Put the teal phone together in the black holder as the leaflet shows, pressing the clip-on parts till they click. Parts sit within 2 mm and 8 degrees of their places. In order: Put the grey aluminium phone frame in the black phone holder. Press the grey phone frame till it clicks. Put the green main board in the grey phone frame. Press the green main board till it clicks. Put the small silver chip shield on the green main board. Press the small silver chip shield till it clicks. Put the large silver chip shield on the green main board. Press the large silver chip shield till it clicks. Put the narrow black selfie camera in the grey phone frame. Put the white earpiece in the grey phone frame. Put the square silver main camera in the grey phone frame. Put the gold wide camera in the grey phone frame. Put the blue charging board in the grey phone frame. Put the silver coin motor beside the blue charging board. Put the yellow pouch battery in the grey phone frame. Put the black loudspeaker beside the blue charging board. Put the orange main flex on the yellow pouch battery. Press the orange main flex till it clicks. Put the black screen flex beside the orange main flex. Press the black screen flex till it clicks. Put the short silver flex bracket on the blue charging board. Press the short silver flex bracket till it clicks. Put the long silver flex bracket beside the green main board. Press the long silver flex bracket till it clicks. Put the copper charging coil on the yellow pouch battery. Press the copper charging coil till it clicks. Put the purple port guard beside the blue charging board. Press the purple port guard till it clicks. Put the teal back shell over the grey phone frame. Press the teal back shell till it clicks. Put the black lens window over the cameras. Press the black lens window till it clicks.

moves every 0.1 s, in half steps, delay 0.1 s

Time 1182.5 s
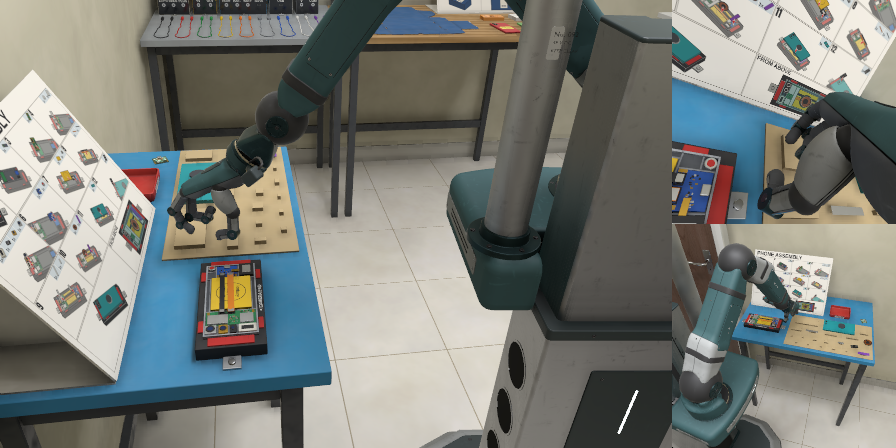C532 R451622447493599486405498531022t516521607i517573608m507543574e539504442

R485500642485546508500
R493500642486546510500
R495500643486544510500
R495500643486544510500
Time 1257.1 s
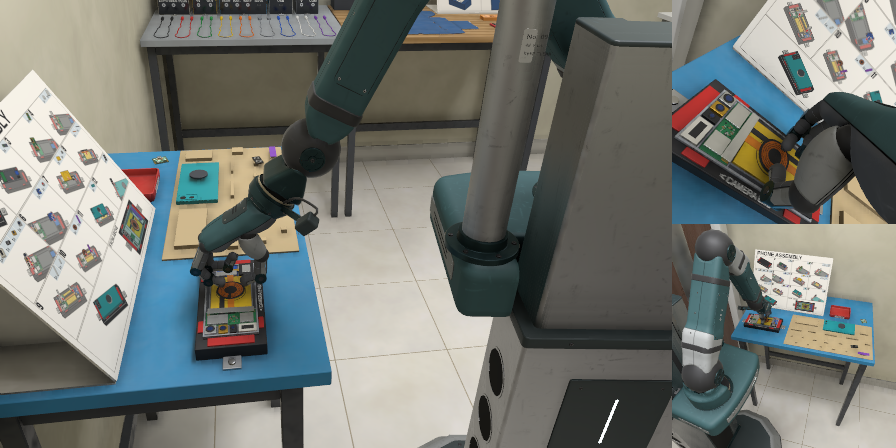C532 R466624416500600500400500491009t517528607i518561608m506544574e542497427

Rt500504500i500494500
Rt500504500i501494500
Rt500504499i501495499
R500504500t500504499
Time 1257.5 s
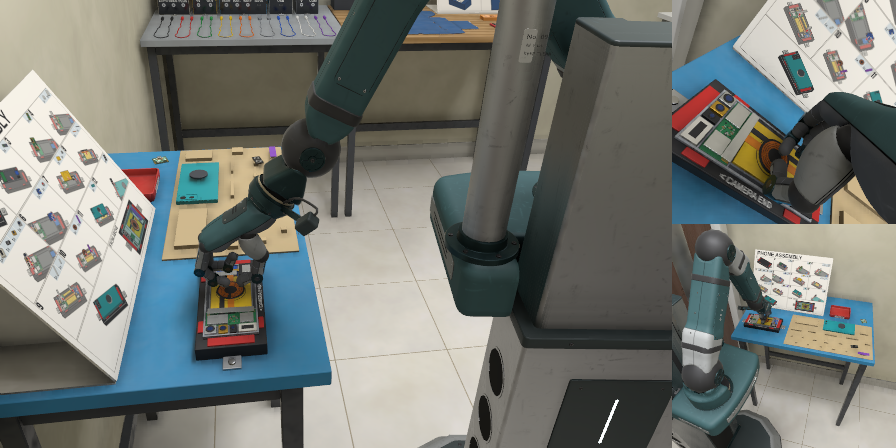C532 R466624416500600500400500491001t518533607i519554609m506544574e542497427

R500508500t500504500
R502514501t500504500
R504516501t500504500
R504516501t500505500
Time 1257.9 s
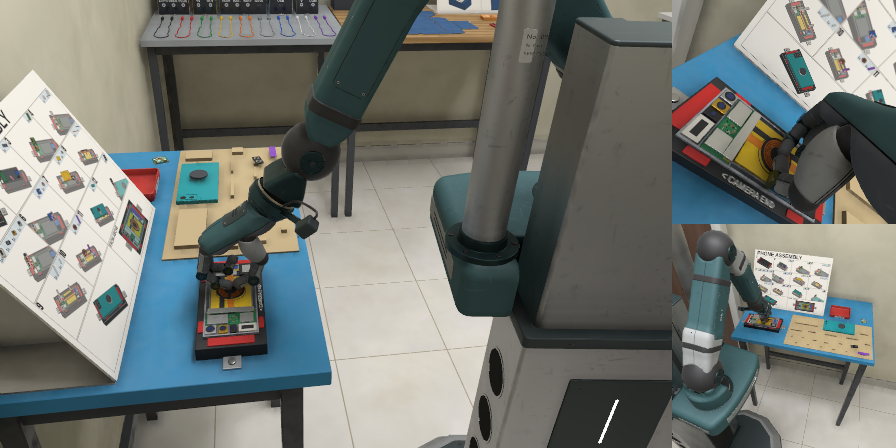C532 R466625416500600500400500491000t518537607i519552608m506544574e540498427

R506520502501500498500
R505522504t500504500
R505524504t500502499i500498500
Rt501507496i501493497m500500497
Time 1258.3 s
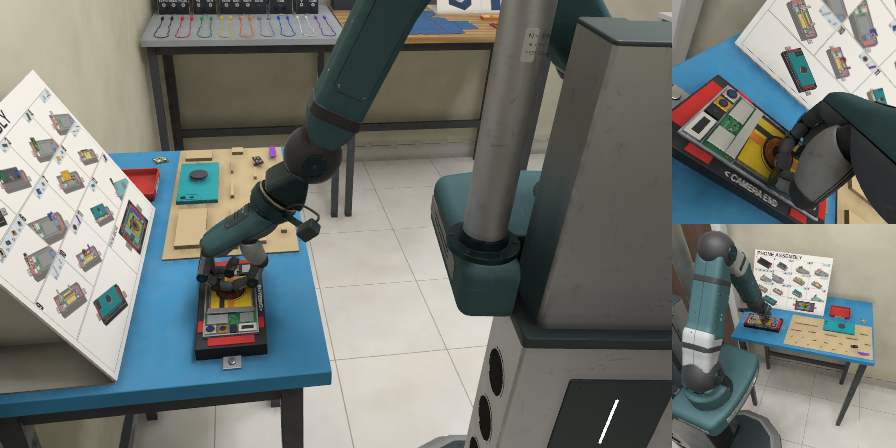C532 R467626416499600500400499491000t518540606i520552607m506544574e540498426

Rt502511493i502489494
R506512502t502512493i502489494m500500497
R504504501i502489495m500500497
R502494501t502511494m500500497
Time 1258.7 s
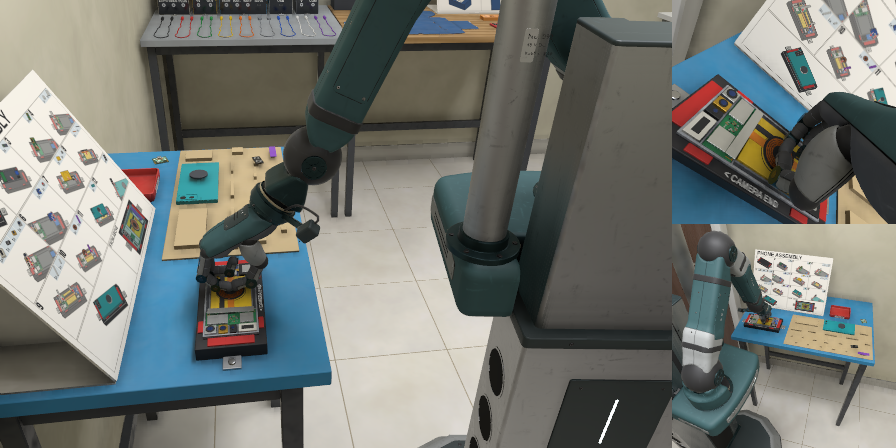C532 R466626416499600500400499491000t518541604i520552605m506544571e540498426

R500488500m500500497
R500488500t502512492i502489493m500500497
Rt502513492i502488493m500500497
Rm500500497
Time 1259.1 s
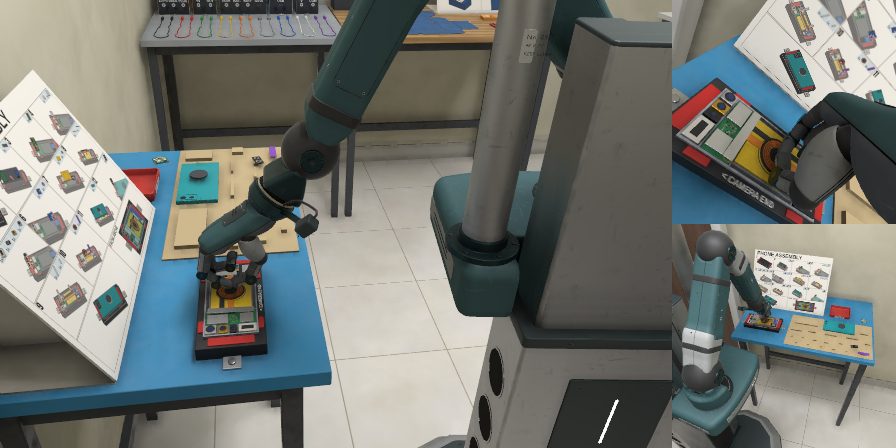C532 R466624416500600500400500491000t518541605i520551606m506544568e541497427

Rm500500497
R499498502t502513492
R499496502496506501500t501507495i501495496m500500501
R500494500491514501500t500496500i499507500m500500506
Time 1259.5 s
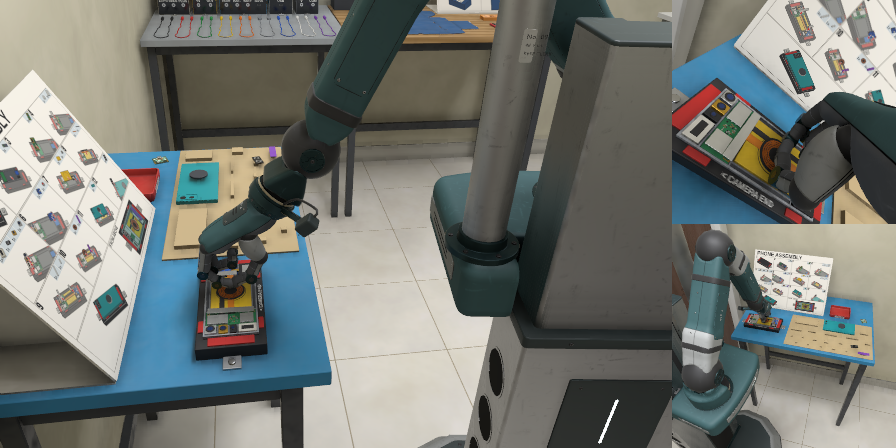C532 R466624416500600500400500491000t518541606i520550607m506544564e541497427

R499492497484522503500t500488502i499515501m500498508
R500490494478528504500t500487503i498515502m500499508
R499492489474532504500t500491502i498509501m500500505
R500496487472532504500t500497499
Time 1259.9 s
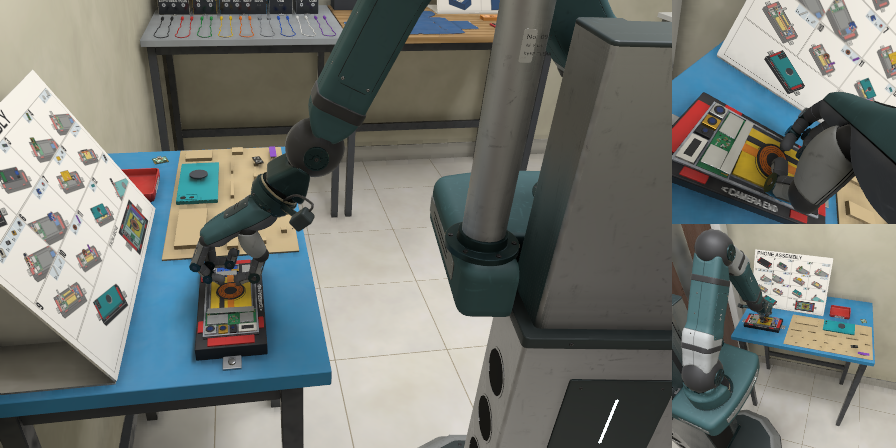C532 R466622415498599489400498505006t518531607i519563608m506542572e542496427

R498498485471532506500m500501501
R498500485472530504500
R500500487476526503500
R501500490480520502500t500501500i500499500
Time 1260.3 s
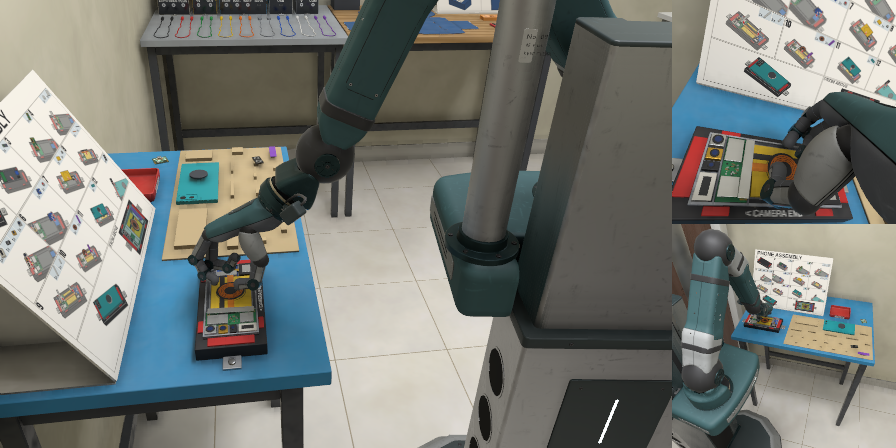C532 R465622411490595470404499529011t518529606i518566608m506543574e542496426

R500500494489510503500
R501500498
R500500500500500500500
hold
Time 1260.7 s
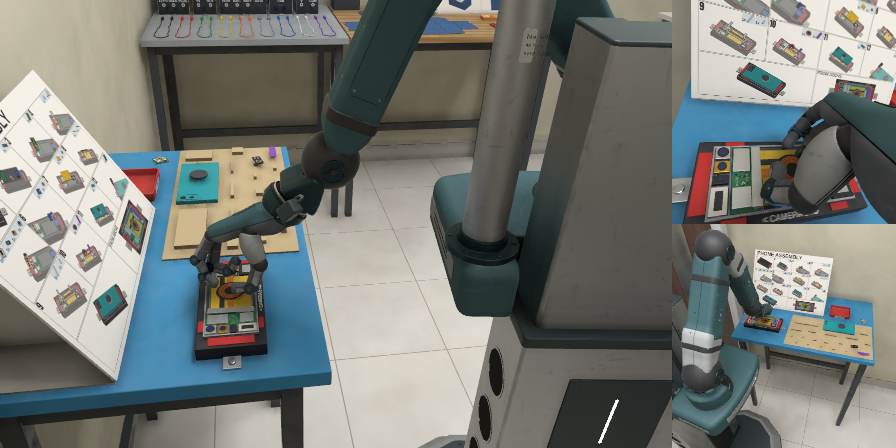C532 R465622409485591462407500538010t518529606i518565608m506544574e541497426

hold
B505500499
B513500498
B523500496
B531500494
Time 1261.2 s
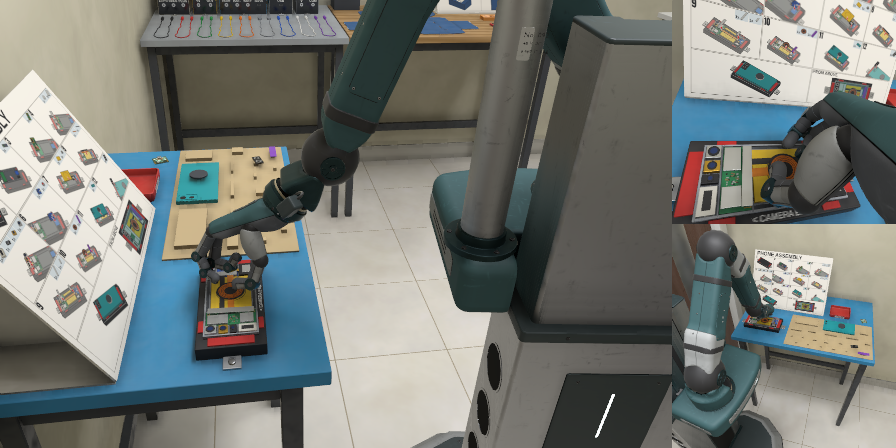C532 R465622413485592463407500538010t518529606i518565608m506544574e541497428

B540500493
B548500491
B555499490
B560499489
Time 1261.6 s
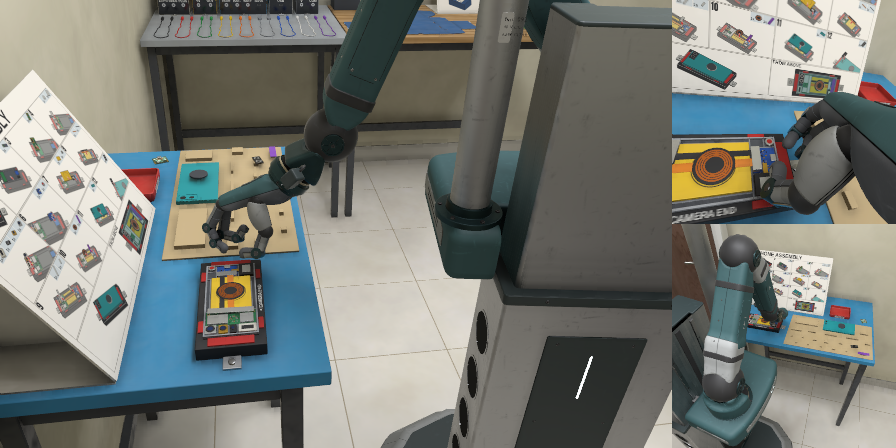C532 R465622434484592463408500540010t518529606i518565608m506544574e542497446

B565499490
B568499489
B570499488
B571499488
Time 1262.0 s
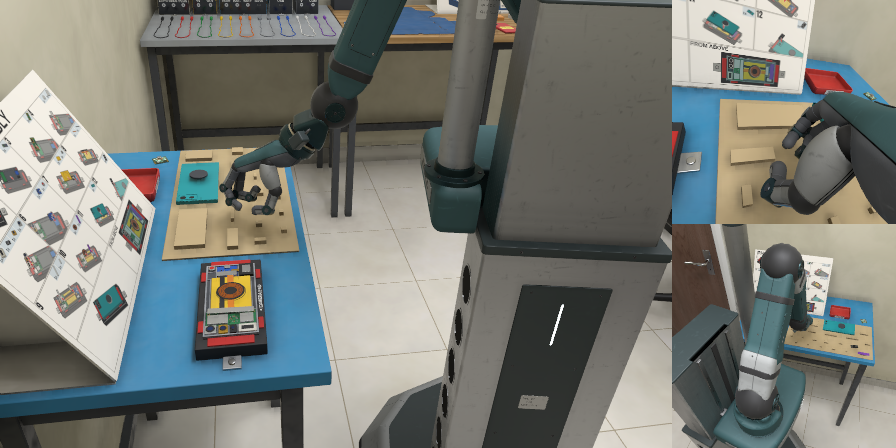C532 R465622466483592463410500543010t518529606i518565608m506544574e543497474

B570499488
B569499488
B566499489
B562500490
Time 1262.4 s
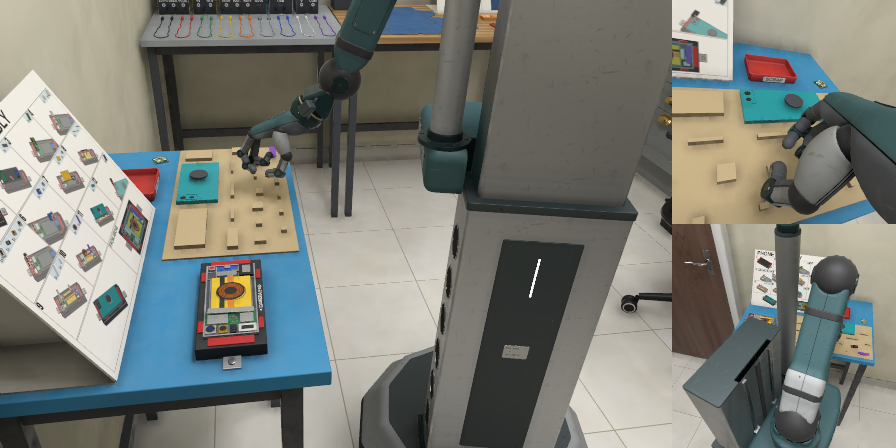C532 R467622500482591464411500546010t518529606i518565608m506544574e545497506

B556500491
B549500491
B542500491
B534500493
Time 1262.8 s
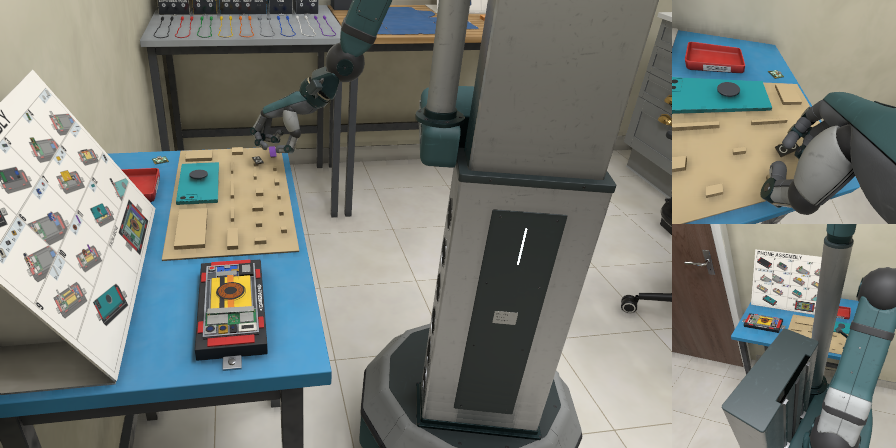C532 R470622527481591464413500549010t518529606i518565608m506544574e547497531

B525500495
B516500497
B507500500
B506500505
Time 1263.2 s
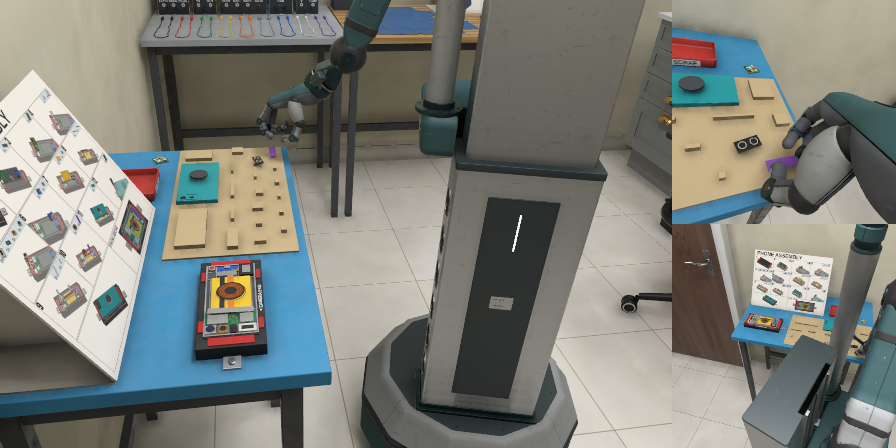C532 R471622538480591465413500550010t518529606i518565608m506544574e549497543

B513500515
B525500526
B535501537
R500500500 B544502547
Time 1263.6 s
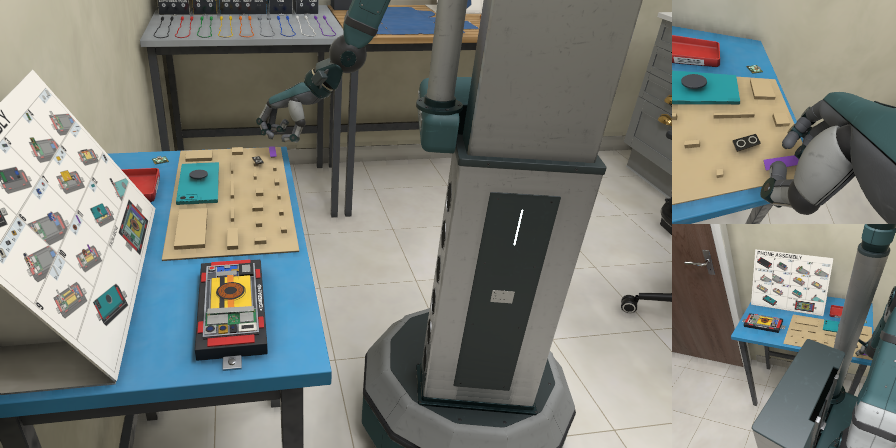C532 R471622539482592464411500545010t518529606i518565608m506544574e549497547

R501500498 B552503555
B559503560
B563504565
R501500498 B567504570
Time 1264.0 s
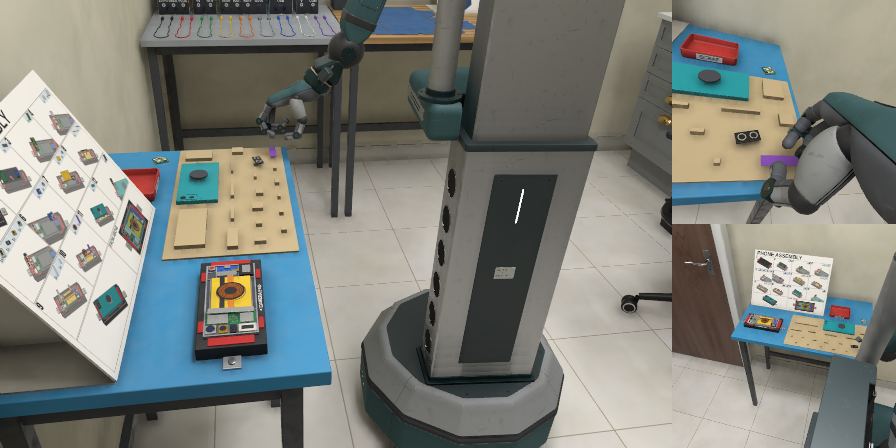C532 R472622540488591461405500530010t518529606i518565608m506544574e547497561

B569505572
B569505571
B567504569
B564504565
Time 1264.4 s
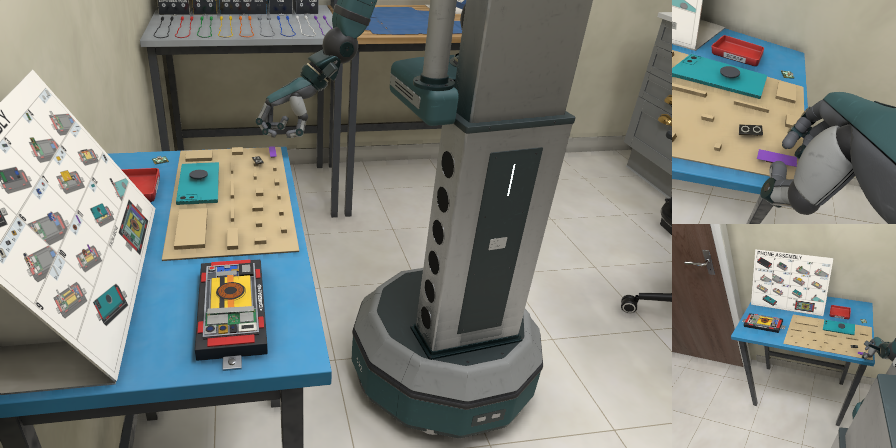C532 R473622542497591460400500508010t518529606i518565608m506544574e542497579

B560504561
B554503555
R500500500 B545502545
B536502537
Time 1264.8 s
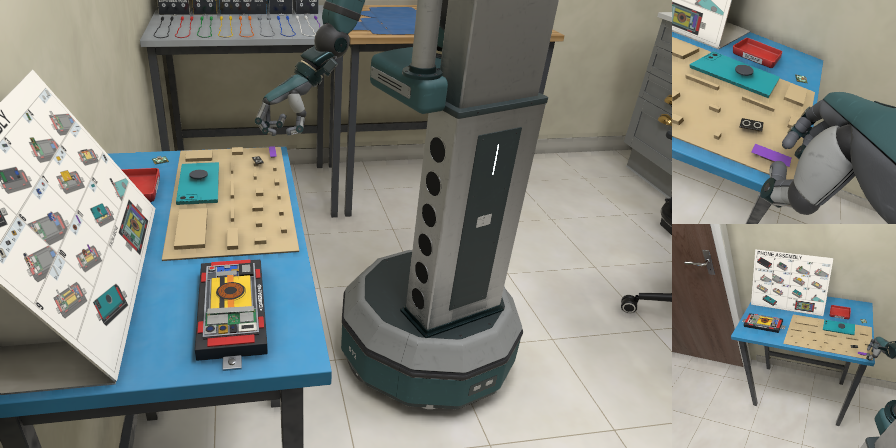C532 R473622545504591460400500491010t518529606i518565608m506544574e534497593

B527501528
R500498500 B517501516
B507501506
R500500500
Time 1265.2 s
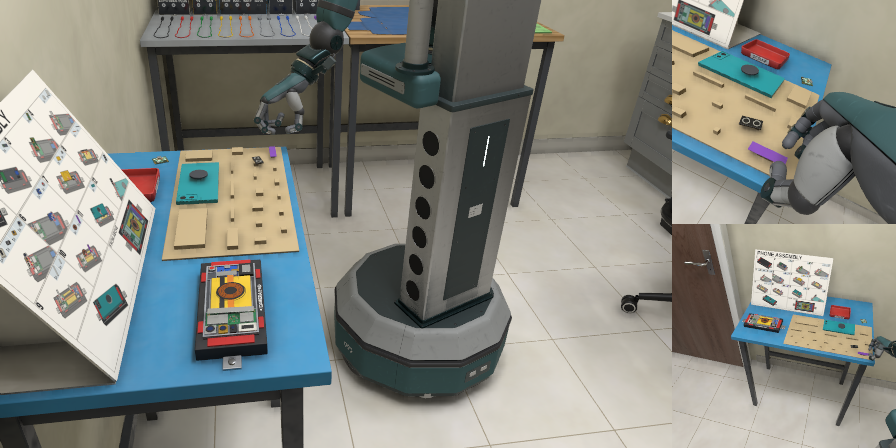C532 R472621547507591460401500484010t518529606i518565608m506544574e529497600

hold
hold
R498502499 B500500500
R493510489
